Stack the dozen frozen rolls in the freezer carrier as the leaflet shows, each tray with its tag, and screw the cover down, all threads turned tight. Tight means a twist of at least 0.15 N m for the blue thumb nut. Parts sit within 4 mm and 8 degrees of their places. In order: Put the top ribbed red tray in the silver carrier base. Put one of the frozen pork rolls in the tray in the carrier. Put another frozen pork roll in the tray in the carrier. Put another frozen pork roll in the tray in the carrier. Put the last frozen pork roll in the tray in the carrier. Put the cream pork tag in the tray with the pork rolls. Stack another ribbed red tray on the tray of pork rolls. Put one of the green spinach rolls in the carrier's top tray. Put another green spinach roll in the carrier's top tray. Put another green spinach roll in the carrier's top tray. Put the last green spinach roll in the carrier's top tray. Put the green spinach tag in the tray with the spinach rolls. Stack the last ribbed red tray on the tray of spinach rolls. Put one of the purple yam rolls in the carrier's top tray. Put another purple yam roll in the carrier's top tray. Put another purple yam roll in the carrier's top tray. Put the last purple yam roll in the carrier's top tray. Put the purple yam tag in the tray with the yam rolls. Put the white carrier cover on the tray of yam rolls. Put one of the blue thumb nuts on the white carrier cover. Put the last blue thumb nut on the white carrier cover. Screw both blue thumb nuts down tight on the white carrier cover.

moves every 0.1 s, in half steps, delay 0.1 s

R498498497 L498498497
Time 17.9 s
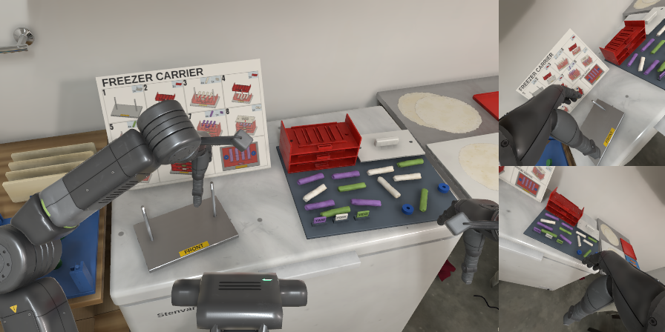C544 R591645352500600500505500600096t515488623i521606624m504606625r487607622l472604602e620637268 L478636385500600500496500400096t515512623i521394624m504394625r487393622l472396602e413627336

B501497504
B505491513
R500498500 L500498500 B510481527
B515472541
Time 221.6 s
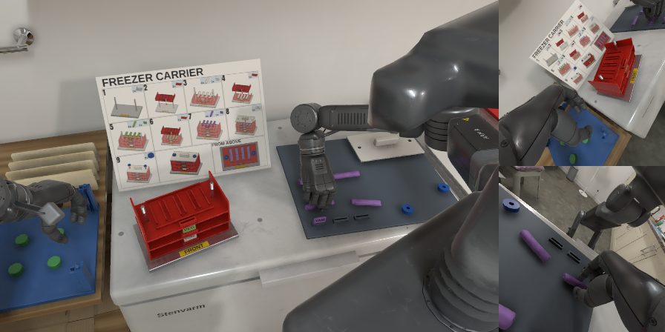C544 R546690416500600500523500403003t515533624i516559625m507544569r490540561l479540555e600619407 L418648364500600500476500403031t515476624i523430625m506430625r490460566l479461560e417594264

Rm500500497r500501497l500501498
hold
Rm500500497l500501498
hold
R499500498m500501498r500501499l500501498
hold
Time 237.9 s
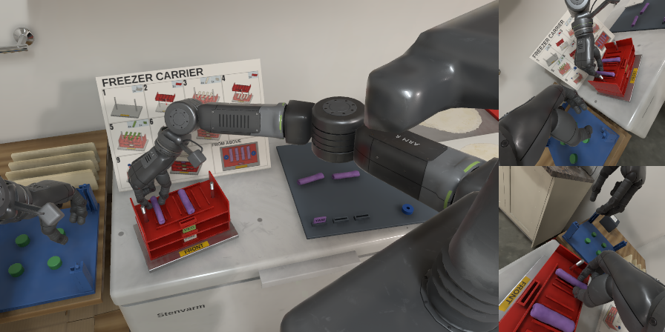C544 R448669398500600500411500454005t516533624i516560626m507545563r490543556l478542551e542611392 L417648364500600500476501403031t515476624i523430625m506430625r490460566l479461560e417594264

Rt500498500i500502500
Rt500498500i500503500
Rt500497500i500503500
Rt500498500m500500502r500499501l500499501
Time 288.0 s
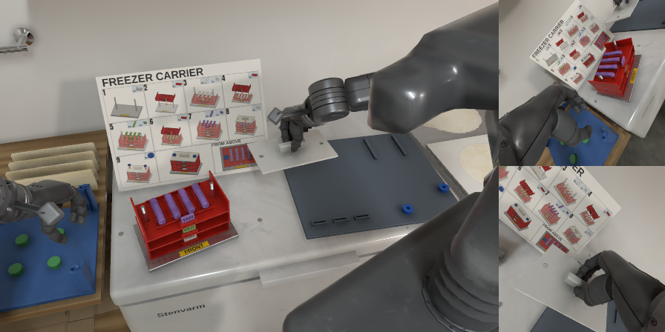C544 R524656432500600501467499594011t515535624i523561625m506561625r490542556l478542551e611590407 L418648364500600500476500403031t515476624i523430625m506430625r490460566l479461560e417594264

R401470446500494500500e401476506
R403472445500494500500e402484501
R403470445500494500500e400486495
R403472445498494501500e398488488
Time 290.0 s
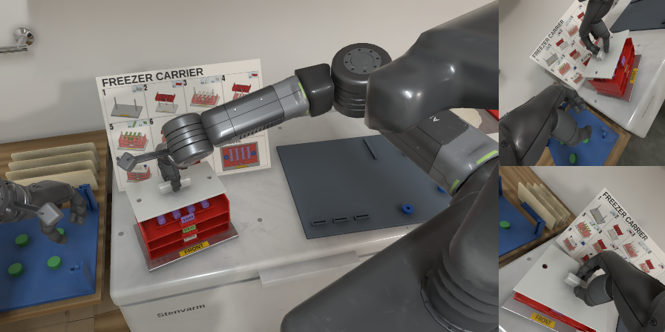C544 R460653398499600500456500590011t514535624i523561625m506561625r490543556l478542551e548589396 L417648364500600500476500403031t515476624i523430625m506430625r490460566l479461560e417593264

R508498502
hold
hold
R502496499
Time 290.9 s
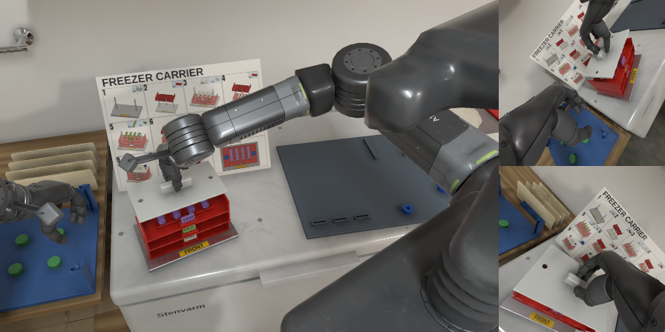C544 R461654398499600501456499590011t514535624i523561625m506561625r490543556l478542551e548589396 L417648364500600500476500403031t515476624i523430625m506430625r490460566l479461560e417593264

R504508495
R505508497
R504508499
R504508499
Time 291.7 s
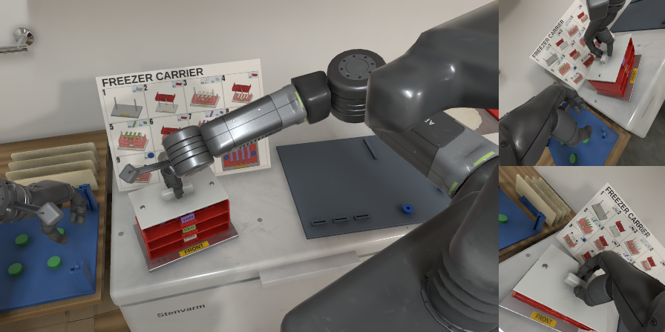C544 R461658398501600502457498590011t514535624i523561625m506561625r490543556l478542551e547592396 L417648364500600500476500403031t515476624i523430625m506430625r490460566l479461560e417593264

R504508499
R504508499
R503506501
hold
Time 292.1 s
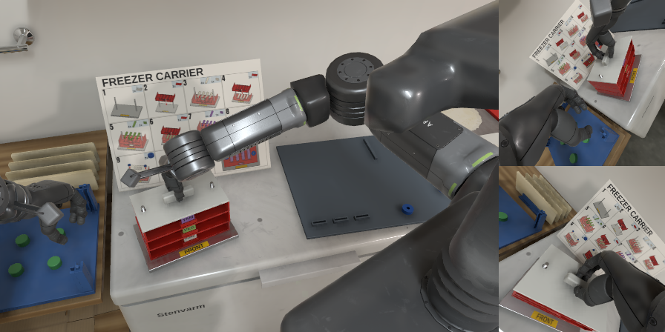C544 R461661398501600502457499590011t514535624i523561625m506561625r490543556l478542551e547593396 L417648364500600500476500403031t515476624i523430625m506430625r490460566l479461560e417593264

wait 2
Rt501511497i499494498m500494498
Rt500499500i500499500m500499500
Ri500501500m500501500
R503500498t500499500i500502500m500502500
Rt500499500i500503500m500503500
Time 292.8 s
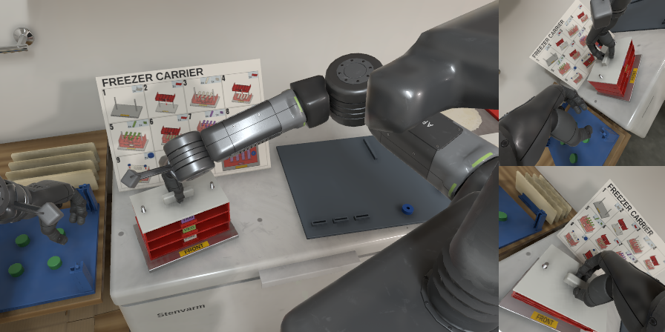C544 R461661398501600502457498590014t514533625i523562626m506562625r490543556l478542551e547593396 L417648364500600500476500403031t515476624i523430625m506430625r490460566l479461560e417593264

Rt500498500i500503500m500503500
Rt500493500i500506500m500506500r500499504l500499502
Ri500504500m500504500r500499503l501498505
Rm500502500r500498507l500499504
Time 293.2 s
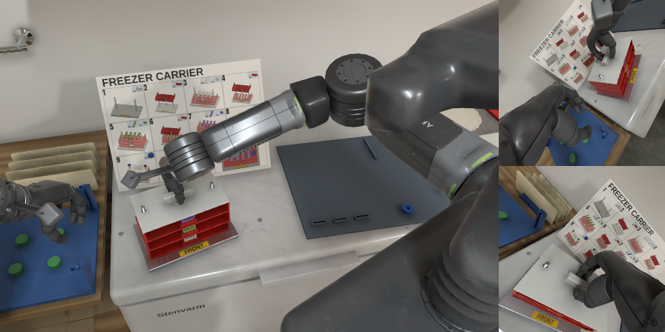C544 R461661398501600502457498590023t514529625i523566626m507567625r490542557l478541552e547593396 L417648364500600500476500403031t515476624i523430625m506430625r490460566l479461560e417593264

Rt501499500r500499504
R503496501l500500502
R503494501r500500502
R503490501r500500502
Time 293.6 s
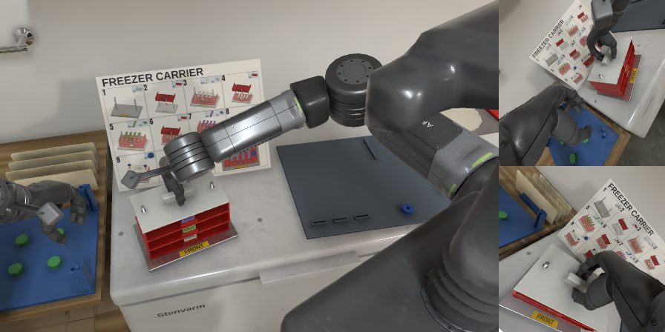C544 R461661398501600502457498590026t515526625i523568626m507567625r490541562l478540556e547593396 L417648364500600500476500403031t515476624i523430625m506430625r490460566l479461560e417593264

R504484499r500500502l500500502
R504468499r500500502
R509448499r500500502e507464500
R533448502500492500500l501500501e534462515
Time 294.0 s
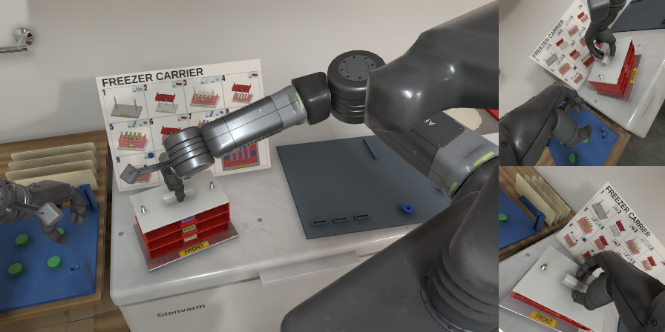C544 R461657398500600502457498590026t515527625i523568626m507567625r490541565l478540558e547592396 L417648364500600500476500403031t515476624i523430625m506430625r490460566l479461560e417593264

R574470506500478500500e576472538
R609496512500470500500e612488553
R623506514500466500500l500499501e627492550
R621516513498466501500e633502541
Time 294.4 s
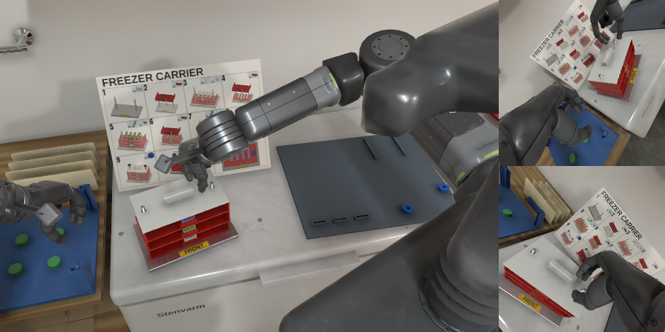C544 R476652399500600503444498583026t515527625i523568626m507567625r490541566l479540559e560586402 L417648364500600500476500403031t515476624i523430625m506430625r490460566l479461560e417594264

R618518510497464499500e635506530
R615520510499466498500t500495500i500505500m500505500e632510518
R616518512499466498500e639508506
R616518512499466498500e641510495
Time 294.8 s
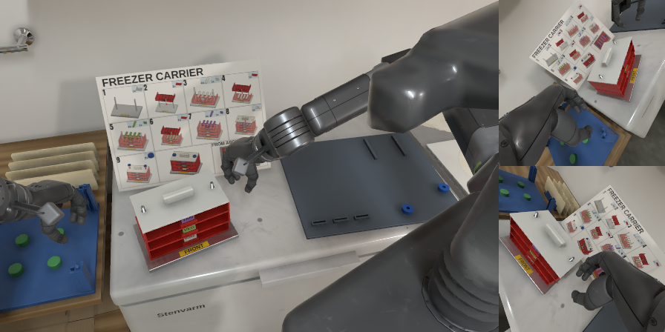C544 R499656402500600502426498567030t515525625i523570626m507570625r490541566l478539560e587587409 L417648364500600500476500403031t515476624i523430625m506430625r490460566l479461560e417594264

R619518512497466499500e642514482
R619518512498466501500e640514469
R619522512500466500500
R616522512499466498500
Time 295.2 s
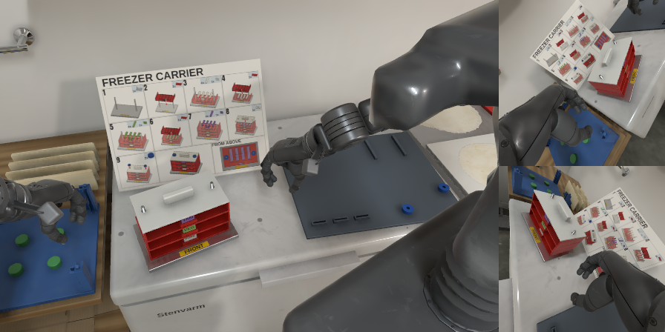C544 R522660404499600501412499548036t515522625i523573626m507572625r490541566l478539560e616589406 L418648364500600500476500403031t515476624i523430625m506430625r490460566l479461560e417593264

R616516512499466498500
R616518512499466498500
R616518512500466500500
R617520513500466500500
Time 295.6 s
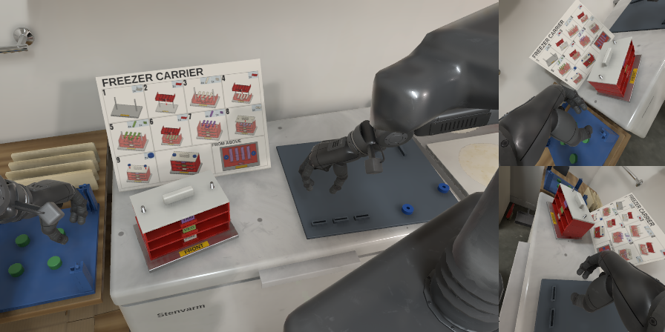C544 R545664406500600501404499527036t515522625i523573626m507572625r490541566l478539560e641593393 L418648364500600500476500403031t515476624i523430625m506430625r490460566l479461560e417594264

R617520513499464498500
R615520510499464498500
R613518511499464498500
R613520511501464497500
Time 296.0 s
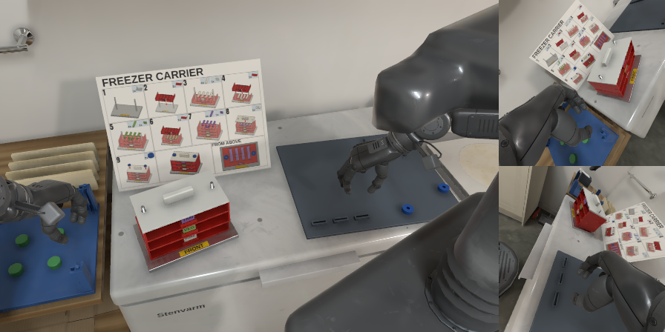C544 R568668409499600500400499504036t515522625i523573626m507572625r490541566l478539560e658601377 L418648364500600500476500403031t515476624i523430625m506430625r490460566l479461560e417594264

R614520513501464497500
R613524511499466498500
R612530512499466498500
R589540510501472497500
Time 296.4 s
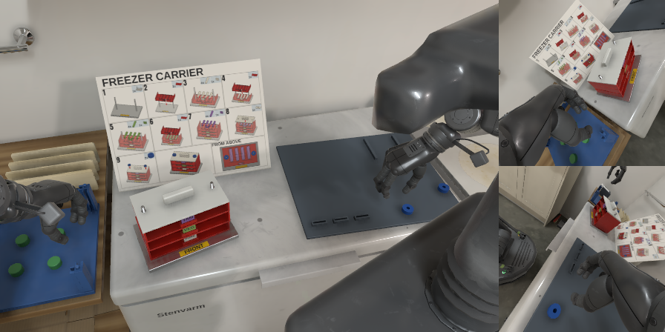C544 R591673411499600500402499481036t515522625i523573626m507572625r490541566l478539560e665605366 L418647364500600500476500403031t515476624i523430625m506430625r490460566l479461560e417594264

R552552506501482497500
R520548501
R503526501
R498506501
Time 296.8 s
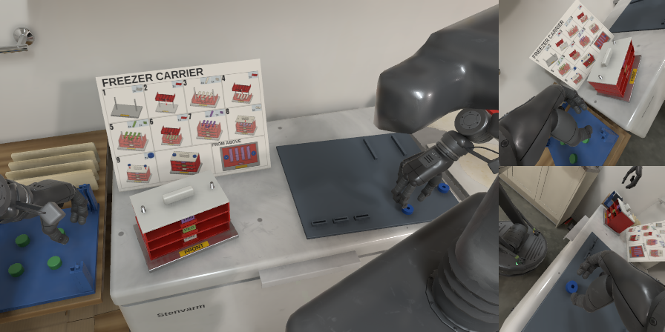C544 R601682412499600500404500471036t515522625i523573626m507572625r490541566l478539560e665604365 L418647364500600500476500403031t515476624i523430625m506430625r490460566l479461560e417594264

hold
hold
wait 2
R496498498
R494498499
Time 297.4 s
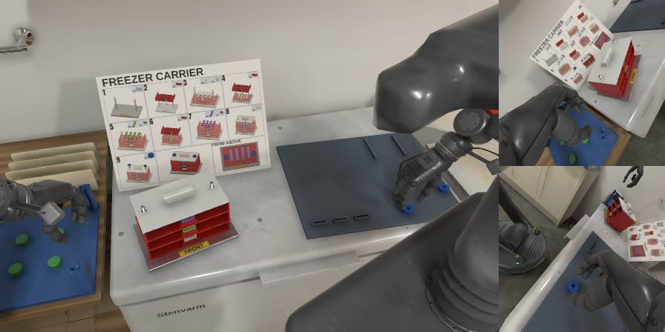C544 R601683412500600500404500471036t515522625i523573626m507572625r490541566l478539560e664604366 L418647364500600500476500403031t515476624i523430625m506430625r490460566l479461560e417594264

hold
hold
hold
R502514499
R502530499
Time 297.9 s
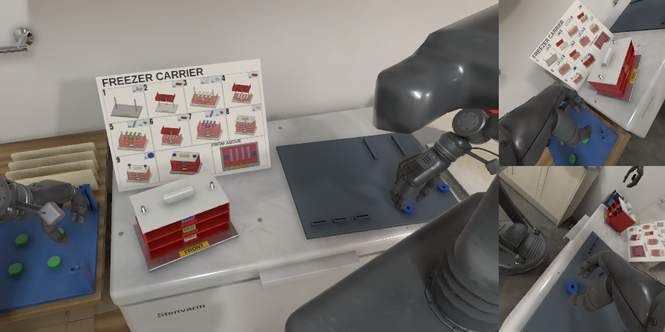C544 R600683412500600500404500471036t515522625i523573626m507572625r490541566l478539560e664604366 L418647364500600500476500403031t515476624i523430625m506430625r490460566l479461560e417594264

R502538499
R500532500e489492524
R499518498e492492517
R499506498500500500500
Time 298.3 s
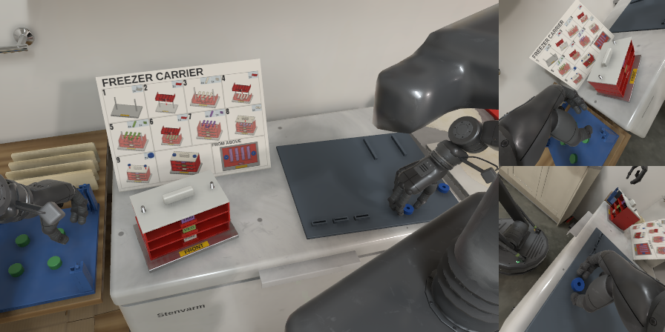C544 R600690412500600500404500471036t515522625i523573626m507572625r490541566l478539560e663603369 L418647364500600500476500403031t515476624i523430625m506430625r490460566l479461560e417594264

hold
Rt500505500i500497500m500497500
Rt500507500i500494500m500495500
Rt500507500m500495500
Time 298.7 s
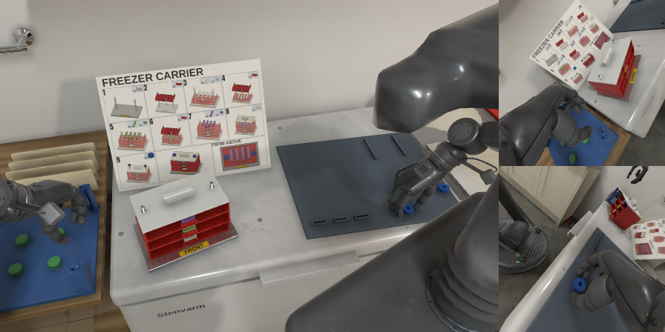C544 R600690412500600500404500471033t515524625i523571626m507571625r490541566l478539560e662602370 L418647364500600500476500403031t515476624i523430625m506430625r490460566l479461560e417594264

Rt500506500i500494500m500495500
Rt500505500i500494500m500495500
Rt500500499i500499500m500495500
Rt500504499i500497499m500498499
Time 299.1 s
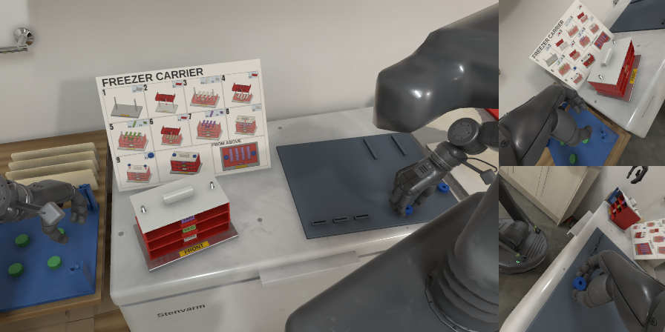C544 R600690412500600500404500471022t515529625i524566626m507566626r490541566l478539560e662602370 L418648364500600500476500403031t515476624i523430625m506430625r490460566l479461560e417594264

Rt501510497i500496498m500497498r500500499l501500498
Rt501515496i499493498m499496498r500500497
Rt501512497i499495499l501501497
Rr500500497
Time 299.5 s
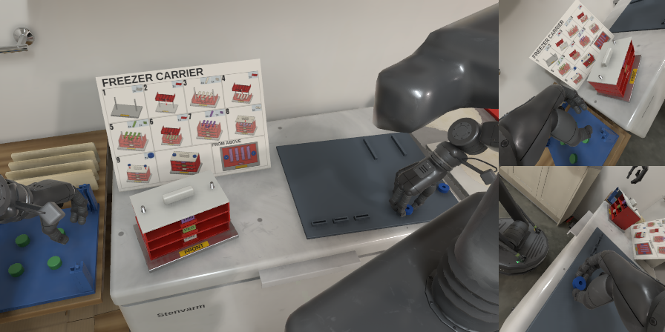C544 R600690412500600500404500471020t515530624i524565625m506565625r490541564l479539558e662602370 L418647364500600500476500403031t515476624i523430625m506430625r490460566l479461560e417594264

Ri499494498r500500497l501500497
Ri499493498l500500498
Rt501511497r500500497l500500498
Rr500500497l500500498
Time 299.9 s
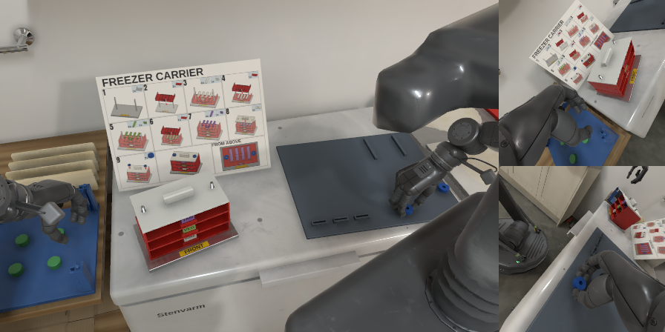C544 R600690412500600500404500471020t515530624i523565625m506565625r490540561l479539555e662602370 L418647364500600500476500403031t515476624i523430625m506430625r490460566l479461560e417594264

Rl500501498
R497482499t501512497m500495498r500501497l500501498
R492454498l500501498
R468438495i499493498
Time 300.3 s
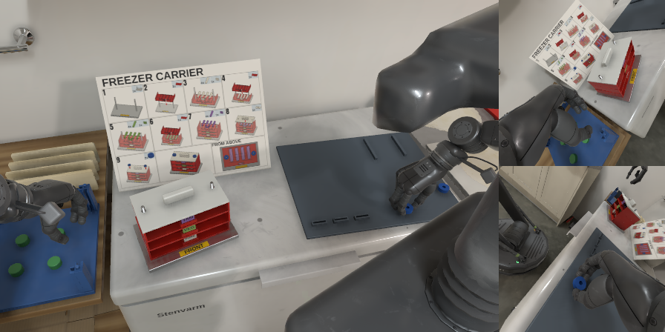C544 R600688412500600500404500471020t515530624i523565625m506565625r490541558l478540553e662602370 L418648364500600500476500403031t515476624i523430625m506430625r490460566l479461560e417594264

R427442488t501513496r500501499l500501499
R395456483i499492498l500501499
R380464482r499501499
R380470482m500494498r499501499
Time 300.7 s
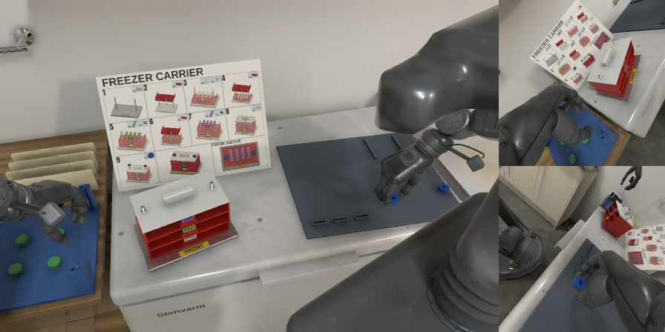C544 R585678410500600500404500471020t515530624i523565625m506565625r490542557l478542551e661602371 L418647364500600500476500403031t515476624i523430625m506430625r490460566l479461560e417594264

R380472482t501514496
R381472481
R382472482
R381472481e422482571
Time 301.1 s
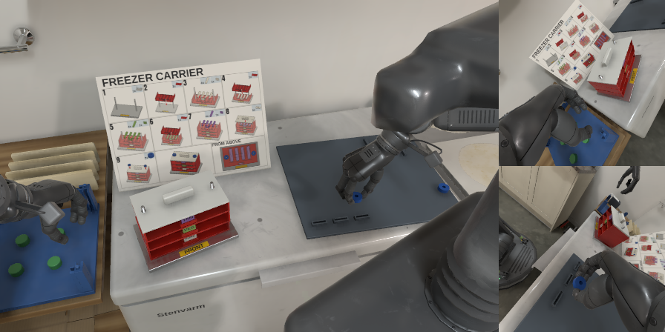C544 R561672406501600500404501471020t515530624i523565625m506565625r490543556l478542551e651600384 L418648364500600500476500403031t515476624i523430625m506430625r490460566l479461560e417594264

R381472481e413478568
R381472481e407474562
R382474482e401478557
R381472481e396478550
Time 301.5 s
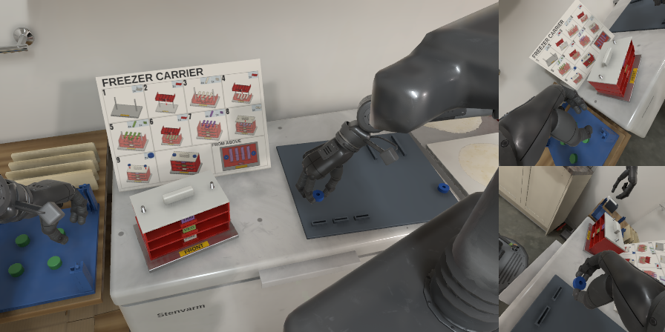C544 R537667403501600500404501471020t515530624i523565625m506565625r490543556l478542551e635596398 L418648364500600500476500403031t515476624i523430625m506430625r490460566l479461560e417594264

R384474481e395476541
R384472481e392476533
R384472481e387478525
R384472481e389478517
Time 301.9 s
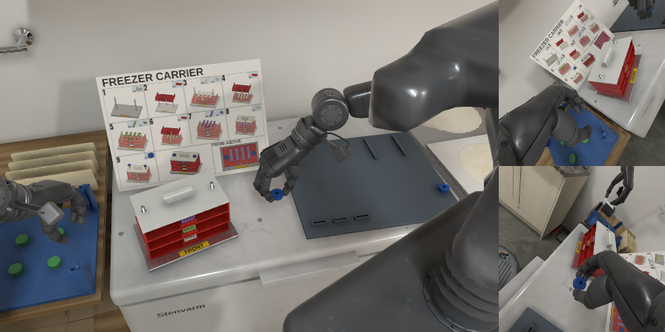C544 R514662400501600500404501471020t515530624i523565625m506565625r490543556l478542551e613591407 L417648364500600500476500403031t515476624i523430625m506430625r490460566l479461560e417593264

R384472481
R384470481
R384472481
R384474481e387494486
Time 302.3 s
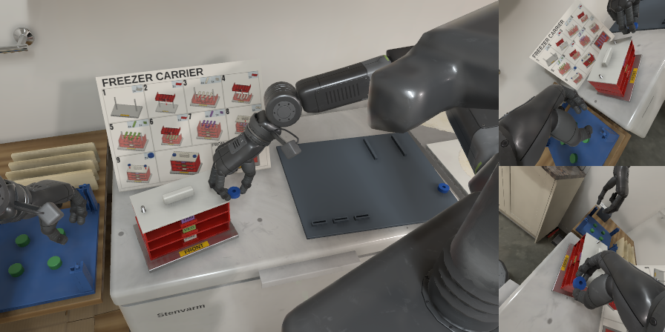C544 R490657396501600500404501471020t515530624i523565625m506565625r490543556l478542551e590588409 L417648364500600500476500403031t515476624i523430625m506430625r490460566l479461560e417594264

R385472483e387498479
R384472481e392500471
R387474482e389506464
R384476481e390510454
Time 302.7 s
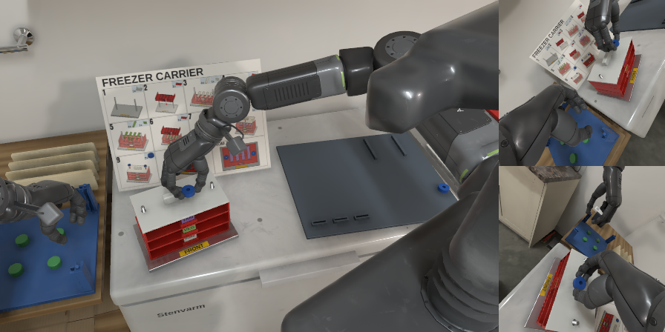C544 R466652393501600500404501471020t515530624i523565625m506565625r490543556l478542551e567588405 L417648364500600500476500403031t515476624i523430625m506430625r490460566l479461560e417594264

R382480482e383522444
R403498485e398530445
R443526490e438534462
R479540497e469534482
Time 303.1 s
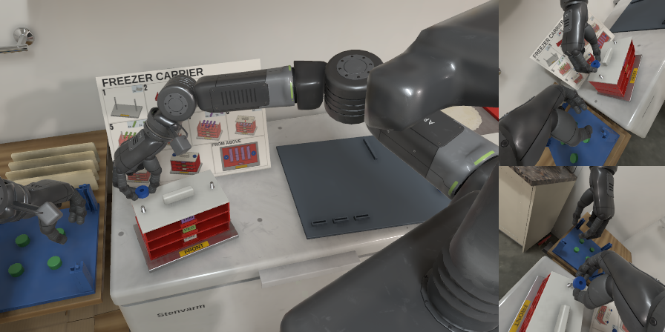C544 R445650389501600500404501471020t515530624i523565625m506565625r490543556l478542551e546591395 L417648364500600500476500403031t515476624i523430625m506430625r490460566l479461560e417593264

Re491514494
R504504502
hold
hold
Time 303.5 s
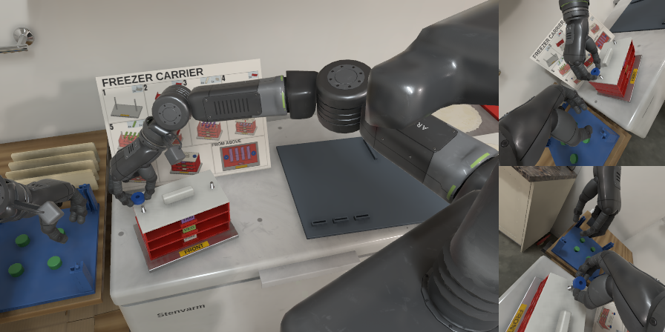C544 R443654389500600500404500471020t515530624i523565625m506565625r490543556l478542551e542595393 L418647364500600500476500403031t515476624i523430625m506430625r490460566l479461560e417593264

hold
hold
R506496501
R508496502
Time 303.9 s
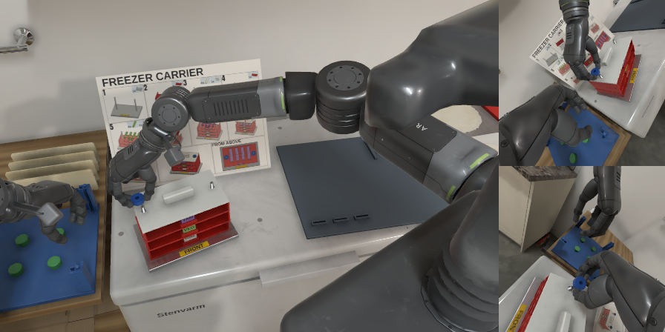C544 R443655389500600500404500471020t515530624i523565625m506565625r490543556l478542551e542595393 L417648364500600500476500403031t515476624i523430625m506430625r490460566l479461560e417593264

hold
hold
Rt502513497i499491498r500501500
hold
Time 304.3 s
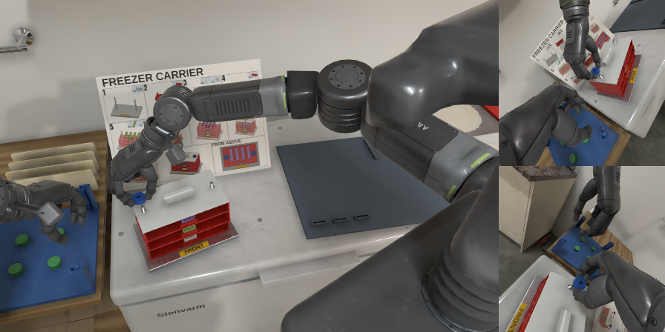C544 R443655390500600500404500471020t515530624i523565625m506565625r490543556l478542551e543595393 L417648364500600500476500403031t515476624i523430625m506430625r490460566l479461560e417593264

R503498498
R503502498
R506506498
R506510498
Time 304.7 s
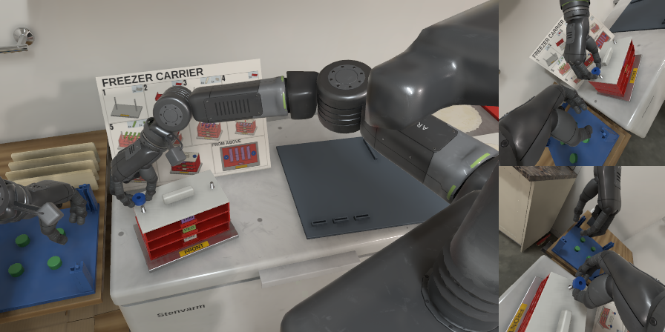C544 R443655389500600500404500471020t515530625i523565626m506564625r490543556l478542551e543595393 L417648364500600500476500403031t515476624i523430625m506430625r490460566l479461560e417593264

R506508498
R506508498
R504508499
R504508499
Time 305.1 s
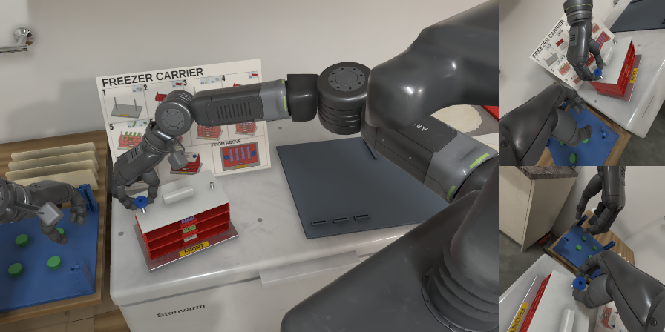C544 R444657389500600500404500471020t515530625i523565626m506564625r490543556l478542551e543596393 L417648364500600500476500403031t515476624i523430625m506430625r490460566l479461560e417593264

R502508499
R503508498
R503510498
R504508499
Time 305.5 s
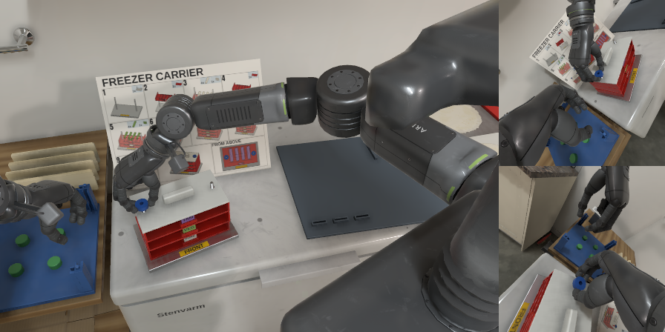C544 R444660389500600500404500471020t515530625i523565626m506564625r490543556l478542551e543597393 L417648364500600500476500403031t515476624i523430625m506430625r490460566l479461560e417593264

R503508501
hold
hold
R504498499t502515495
hold
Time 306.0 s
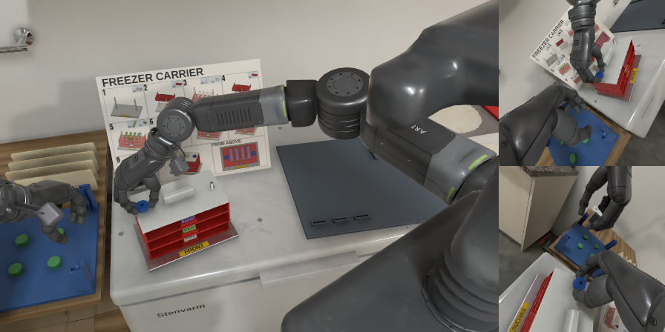C544 R444661389500600500404500471020t515530624i523565626m506564625r490543556l478542551e543599393 L417648364500600500476500403031t515476624i523430625m506430625r490460566l479461560e417593264

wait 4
Rt501509498i499495498m500497499
Rt500501500i500499500m500499500
Rt500499500i500501500m500501500
Rt500499500i500501500m500501500
Rt500498500i500502500m500502500
Rt500498500i500502500m500503500
Rt500496500i500504500m500504500
R503496498
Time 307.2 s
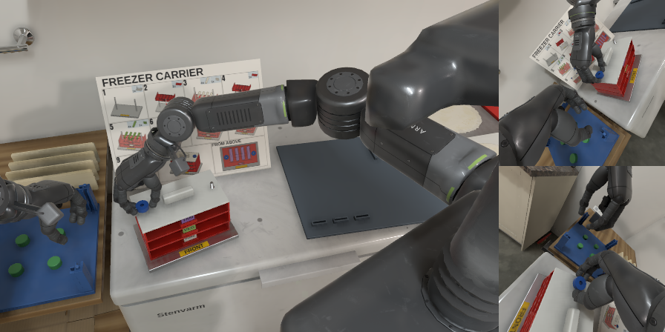C544 R444661389500600500404500471025t515527624i524568626m506567625r490543556l478542551e543598393 L417648364500600500476500403031t515476624i523430625m506430625r490460566l479461560e417593264

Ri500502500m500501500r500500503l500499501
Rr500498506l501498505
Ri500499500r500498504l500498504
R503496501r500498506l501499506
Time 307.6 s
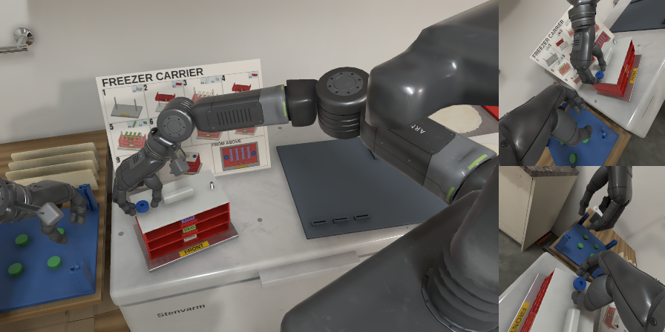C544 R444661389500600500404500471031t514524624i524571626m506570625r490543559l478541552e543598393 L417648364500600500476500403031t515476624i523430625m506430625r490460566l479461560e417593264

R503490501
R502482499r500499504l501500504
R504468499r500500502
R509450499
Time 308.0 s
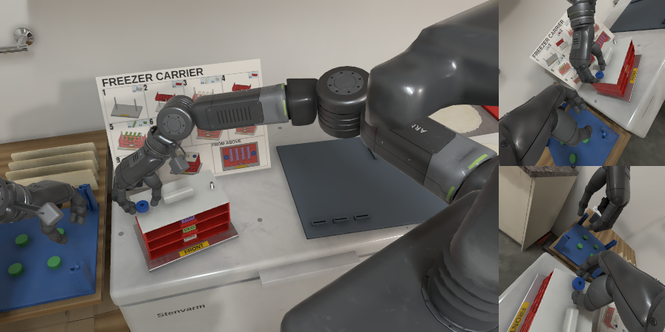C544 R444660389500600500404500471030t514524624i524570626m506569625r490541564l479539558e543598393 L417648364500600500476500403031t515476624i523430625m506430625r490460566l479461560e417593264

R529444504500498500500r500500501
R567460513500494500500
R602486523500492500500e592480551 Le500502500
R619504527498490501500e604488551
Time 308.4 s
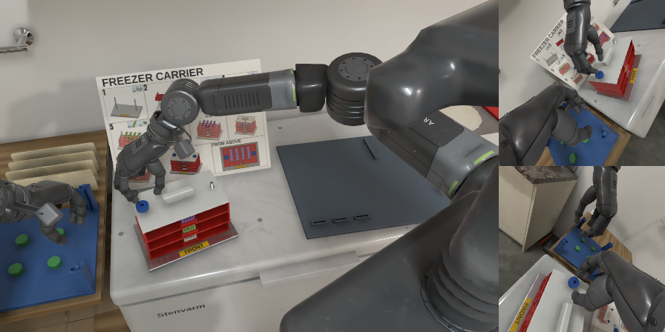C544 R449651390500600500405500469030t514524624i524570626m506569625r490540566l479539559e549592397 L417648364500600500476500403031t515476624i523430625m506430625r490460566l479461560e417593264

R620510525498490501500
R620514525499490498500
R618514525499490498500t501497500i500503500m500503500
R618516525499490498500e605510521
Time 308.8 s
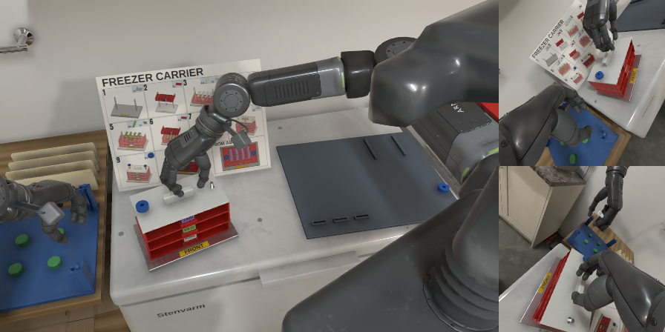C544 R472652396499600500407500463030t514524624i524570626m506569625r490540566l479539559e571591407 L418648364500600500476500403031t515476624i523430625m506430625r490460566l479461560e417593264

R619516524499490498500e605508514
R619516524499490498500t500499500e603510506
R620516525499490498500e605516499
R616512526500492500500
